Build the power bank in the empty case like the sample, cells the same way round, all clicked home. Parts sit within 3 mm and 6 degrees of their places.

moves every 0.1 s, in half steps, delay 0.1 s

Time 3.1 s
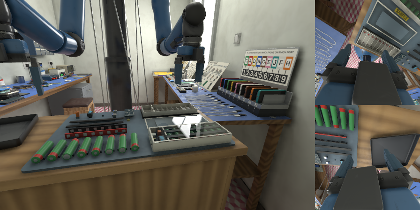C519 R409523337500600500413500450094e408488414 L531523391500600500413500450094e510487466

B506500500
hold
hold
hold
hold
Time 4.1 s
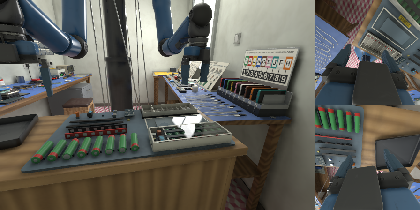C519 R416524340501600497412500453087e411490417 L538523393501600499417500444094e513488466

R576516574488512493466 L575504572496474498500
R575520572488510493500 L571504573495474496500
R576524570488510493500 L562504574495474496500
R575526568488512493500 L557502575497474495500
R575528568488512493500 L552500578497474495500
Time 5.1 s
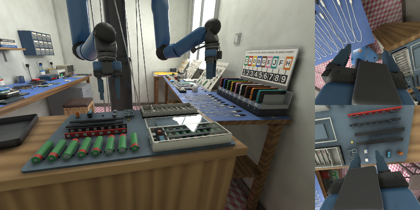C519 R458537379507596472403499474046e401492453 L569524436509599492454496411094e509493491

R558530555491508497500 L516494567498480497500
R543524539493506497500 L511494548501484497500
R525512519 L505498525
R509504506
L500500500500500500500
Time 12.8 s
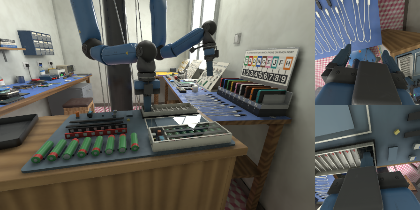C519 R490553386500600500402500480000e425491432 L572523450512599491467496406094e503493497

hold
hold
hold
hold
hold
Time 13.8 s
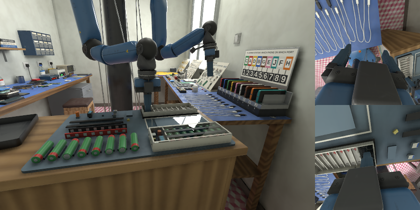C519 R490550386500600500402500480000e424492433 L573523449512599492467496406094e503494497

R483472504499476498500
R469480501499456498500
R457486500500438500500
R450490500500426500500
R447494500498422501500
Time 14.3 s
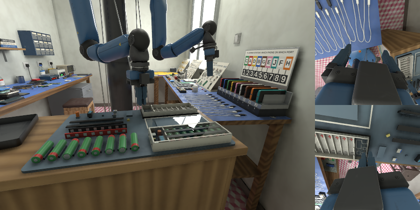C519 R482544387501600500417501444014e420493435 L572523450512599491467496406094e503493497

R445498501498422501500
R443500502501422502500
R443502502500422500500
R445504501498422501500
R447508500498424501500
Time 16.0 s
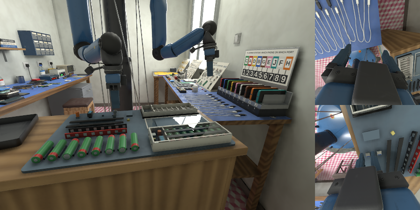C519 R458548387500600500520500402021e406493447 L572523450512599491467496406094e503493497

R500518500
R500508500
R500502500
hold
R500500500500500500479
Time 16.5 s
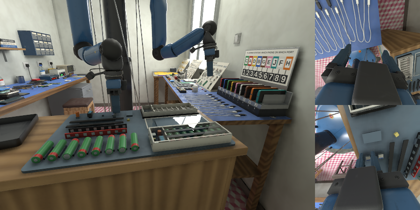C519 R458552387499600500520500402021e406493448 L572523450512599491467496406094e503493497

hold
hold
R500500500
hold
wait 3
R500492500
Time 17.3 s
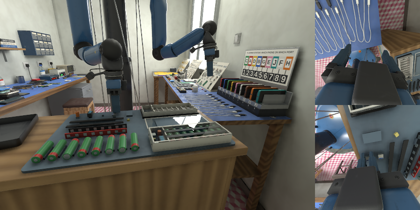C519 R458552387499600500520500402013e406493447 L572523450512599491467496406094e503493497

R503484501
R521474503
R542468505
R562468506
R579476507
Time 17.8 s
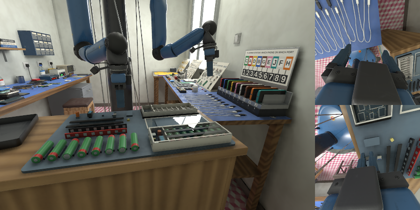C519 R464546388499600500520500402013e408493445 L572523450512599491467496406094e503493497

R589490510502500499500
R586500510
R570506508
R552508506
R527506504
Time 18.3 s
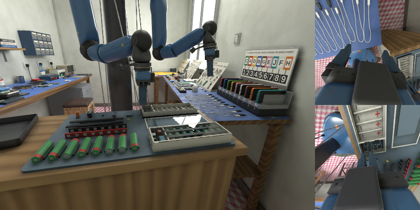C519 R486545390499600500520501402013e420493436 L572523450512599492467496406094e503493497

R508500502
hold
hold
R497508499
R497518499
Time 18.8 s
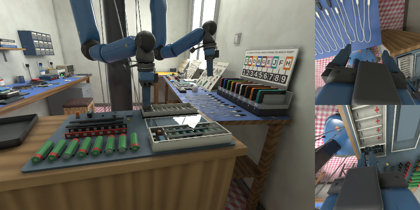C519 R488545390500600501520501402013e422492435 L572523450512599491467496406094e503493497

R500530500497500499500
R500536500
R498524501
R498508501500500500510
R500502500500500500503
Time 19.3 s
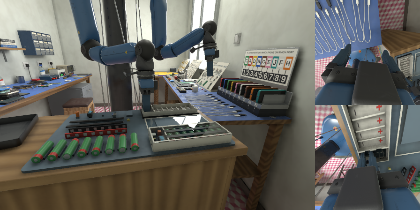C519 R488552391500600499520500402013e421492435 L572523450512599491467496406094e503493497

hold
hold
hold
hold
hold
R500476500
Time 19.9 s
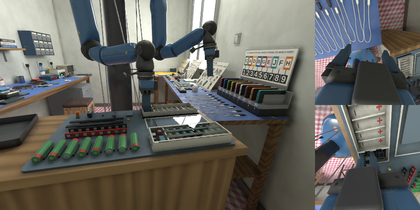C519 R488552390500600500520500402016e421492435 L572523450512599491467496406094e503493497

R497454499500500500505
R479456490
R456472481
R437486470
R423496465
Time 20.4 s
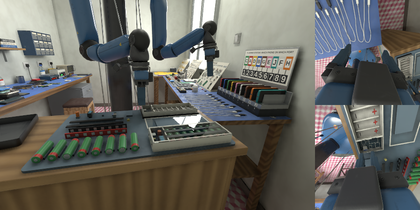C519 R482544387500600499520499402021e419493436 L572523450512599491467496406094e503493497

R421500464
R423504465501498502500
R437508470
R454510478500500500500
R475506488
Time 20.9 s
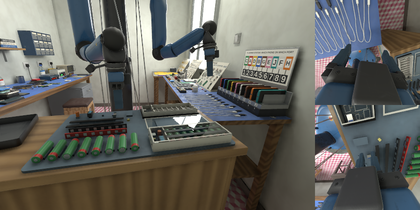C519 R462544378500600501521500402021e412493440 L572523450512599491467496406094e503493497

hold
hold
hold
hold
R498510501
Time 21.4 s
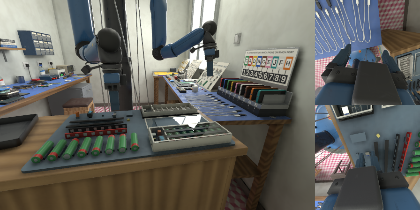C519 R460545377500600500520500402021e412493441 L572523450512599491467496406094e503493497

R498522504
R498528504
R500526500
R500518500
R500508500
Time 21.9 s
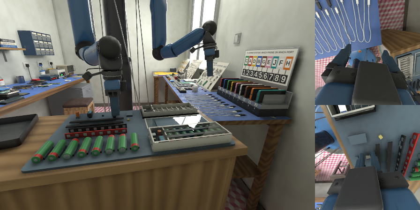C519 R460551378500600500520500402021e411493441 L572523450512599491467496406094e503493497

hold
hold
R500500500498500501479
hold
hold
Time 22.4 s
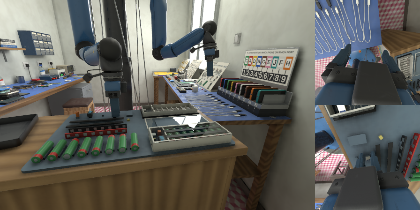C519 R460552378500600500520500402021e411493441 L572523450512599491467496406094e503493497

R500500500
hold
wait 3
R500494500
R503484501
R519474504
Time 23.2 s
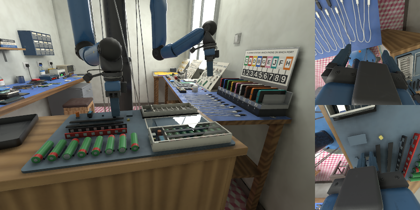C519 R460551378500600500520500402013e411493441 L572523450512599491467496406094e503493497

R542468508
R563468511
R579476514
R588488516
R585500515
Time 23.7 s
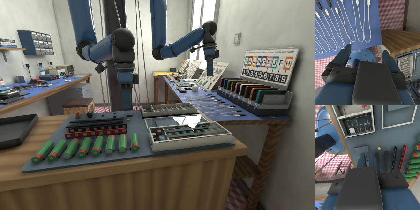C519 R473544380499600499520499402013e417493436 L572523450512599491467496406094e503493497

R569508514
R550508510
R528504505
hold
hold
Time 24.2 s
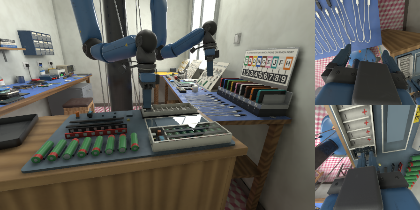C519 R490545383499600500520500402013e426491431 L572523450512599491467496406094e503493497

hold
hold
R500508500
R500518500502502499500
R499528498
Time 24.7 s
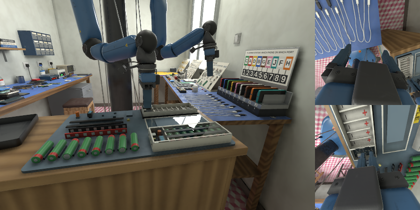C519 R490546383500600500520500402013e426491431 L572523450512599491467496406094e503493497

R500532500
R498522504
R498510508
R497502514
R497500514
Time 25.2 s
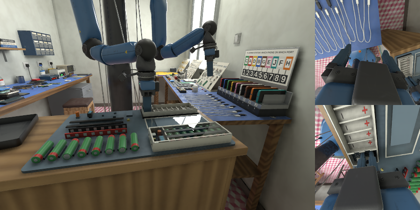C519 R489552384500600500520500402013e425491432 L572523450512599491467496406094e503493497

R501500494
R505500475
R503500476
R502500489500500500510
R501500497500500500503
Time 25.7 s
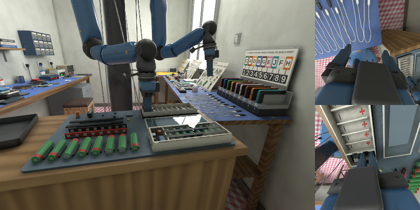C519 R490552382500600501520500402013e426491430 L572523450512599491467496406094e503493497

hold
hold
hold
hold
hold
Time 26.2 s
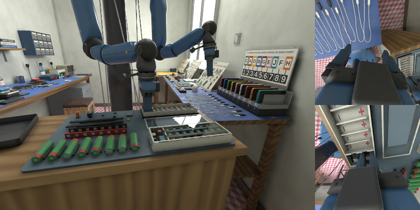C519 R490552382500600501520500402016e426491430 L572523450512599491467496406094e503493497

hold
hold
hold
R498490501498498501500
R498484504
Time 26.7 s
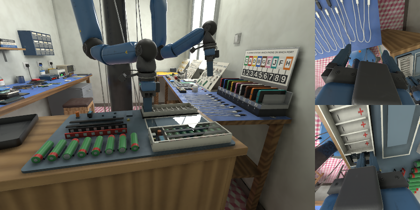C519 R490552382500600501520500402016e426491430 L572523450512599491467496406094e503493497

R496490522
R493498536
R495500528
hold
hold
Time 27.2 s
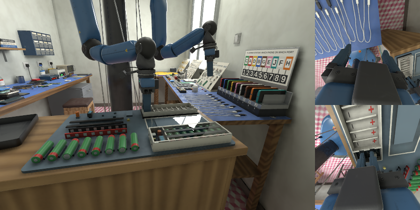C519 R489550387500600500520500402016e423492433 L572523450512599491467496406094e503493497

R502500499500500500484
hold
hold
hold
hold
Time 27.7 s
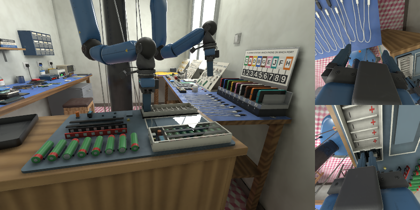C519 R489550387500600500520500402004e423492433 L572523450512599491467496406094e503493497

hold
R500500500
R501506497
R501512494
R501510497
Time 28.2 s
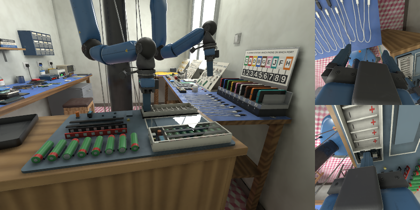C519 R489551387500600500520500402000e424492433 L572523450512599491467496406094e503493497

R500504500500500500513
hold
hold
hold
hold
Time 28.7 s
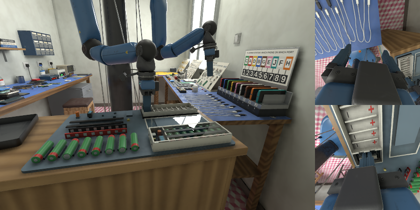C519 R489552386500600500520500402010e424492433 L572523450512599491467496406094e503493497

hold
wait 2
R500492500
R500484500500502500500
R500486500
R500494500502500499525
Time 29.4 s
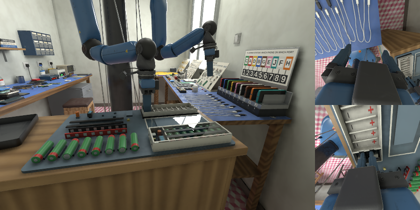C519 R489550386500600500520500402013e424492433 L572523450512599491467496406094e503493497

R500500500
R500500500500500500500
hold
hold
hold
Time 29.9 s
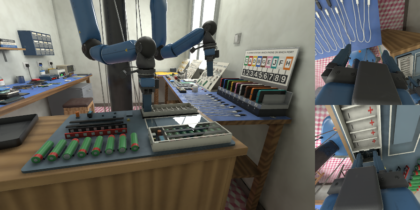C519 R489550386500600500520500402038e424492433 L572523450512599491467496406094e503493497

hold
hold
R499516498497500499500
R501530497
R502526499
R500528500
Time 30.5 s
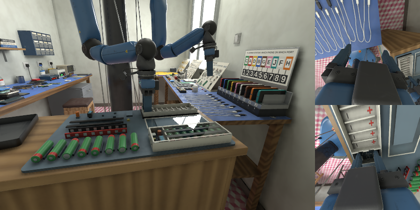C519 R489551386500600499520499402038e424492433 L572523450512599491467496406094e503493497

R499528498503500501500
R498528501506500501500
R498528501
hold
hold
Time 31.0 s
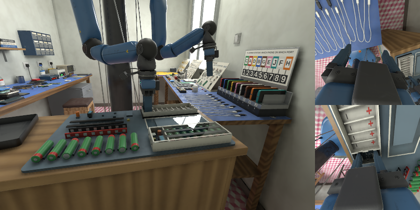C519 R489551386500600500519500402037e425491432 L572523450512599491467496406094e503493497

hold
hold
hold
hold
hold
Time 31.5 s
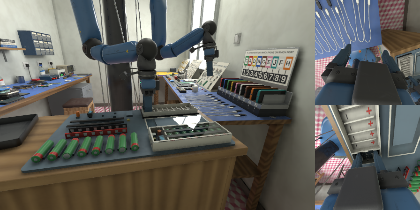C519 R489551386500600500519500402037e425491432 L572523450512599491467496406094e503493497

hold
R497512502
R495498503502498499500
R495482503
R498468501499500498500
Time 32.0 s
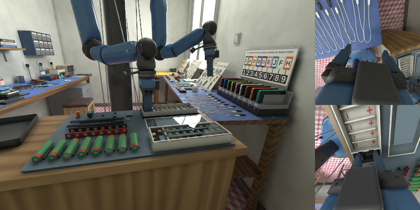C519 R489550386500600500520500402038e424492432 L573523450512599492467496406094e503494497

R498464501
R497470502
R499482498
hold
hold
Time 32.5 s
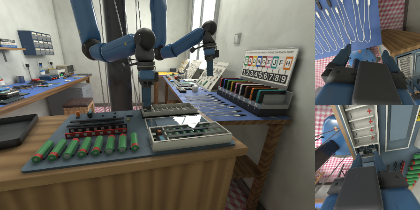C519 R489543386500600500520500402038e424492433 L572523450512599491467496406094e503493497

hold
hold
hold
R472500473500470500478
R445500443500440500500
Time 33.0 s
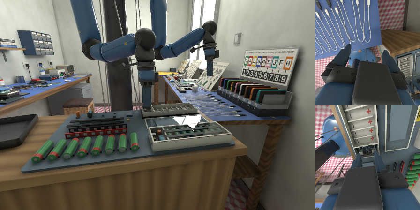C519 R488543385500600500523500403038e424492433 L572523450512599491467496406094e503493497

R435506433501430502500
R440512436501434502500
R464510461498460501500
R487502487497486499500
hold
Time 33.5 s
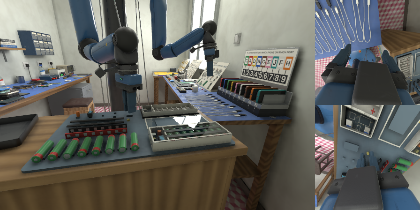C519 R475545371500600501567500426016e421492430 L572523449512599492467496406094e503493497

hold
hold
hold
hold
hold
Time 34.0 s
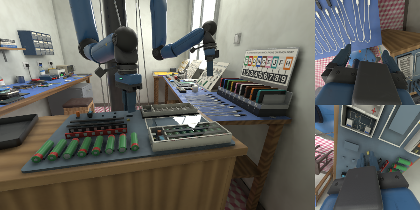C519 R475545371500600500567500426016e421492430 L572523450512599491467496406094e503493497

R501510502
R501522502
R500534500
R500540500
R500528500
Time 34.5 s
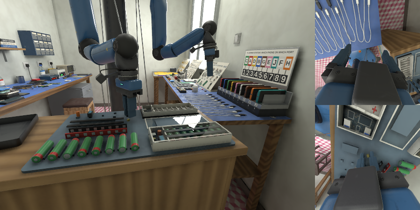C519 R475551371500600500567500426016e421492430 L572523450512599491467496406094e503493497

R500510500500500500484
R500502500
hold
hold
hold
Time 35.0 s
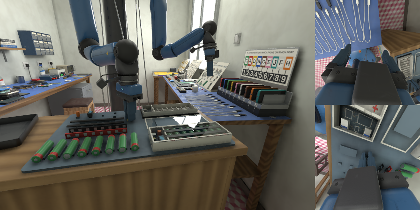C519 R475553371500600500567500426007e421492430 L572523450512599491467496406094e503493497

hold
R500494500
R501484502500504500500
R512468514500518500500
R526458528500536500500
R546464546501550502500
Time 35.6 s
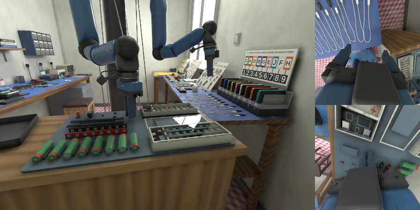C519 R476550372500600500563500422007e421492431 L572523450512599492467496406094e503493497

R556476559501556502500
R553492554500550500500
R540504541502538499500
R522504522502520499500
hold
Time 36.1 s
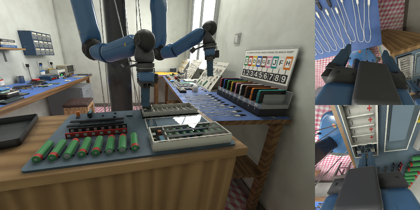C519 R488545385499600500523500403007e424492432 L572523450512599491467496406094e503493497

hold
hold
R498508501
R496518501499500498500
R496528501
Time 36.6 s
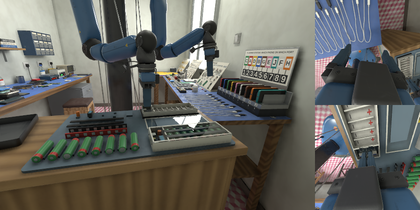C519 R489546386500600500520500402007e425492432 L572523450512599491467496406094e503493497

R498534501
R500524500
R500508500500500500510
R500500500500500500505
hold
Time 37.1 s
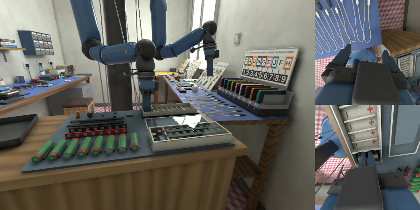C519 R489552386500600500520500402007e424492433 L572523450512599491467496406094e503493497

hold
R500500500
hold
hold
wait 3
R500492500
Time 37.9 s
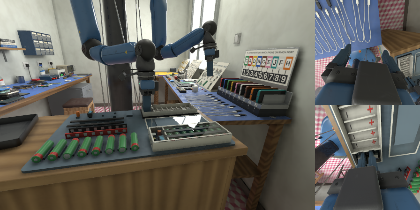C519 R489552386500600500520500402012e424492433 L572523450512599491467496406094e503493497

R500484500
R500488500
hold
hold
R500500500500500500488
hold
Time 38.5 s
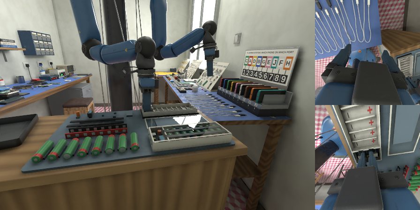C519 R489550386500600500520500402012e424492433 L572523450512599491467496406094e503493497

hold
hold
hold
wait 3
R498508501
R498516501
